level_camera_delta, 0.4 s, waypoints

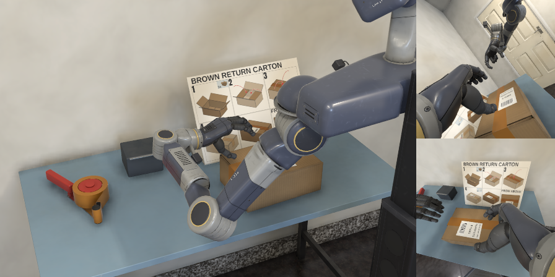R 281 798 1458, -57 78 -25, -27 11 96, 72, tips 15 3 125, 24 90 126, 6 90 125, -10 40 66, -21 39 60. L 76 846 1410, 67 67 32, -60 75 -29, 70, tips 15 -4 124, 21 -89 126, 4 -89 125, -13 -90 121, -27 -91 108. Base. Camera 1053, -1 51 86, 100 2 0

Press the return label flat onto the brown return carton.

R499501501500500500501t500501500i500500500m500500500r500499500l500500500 L499501500500500500500t500500500i500500500m500501500r500500500l500500500 B500500500
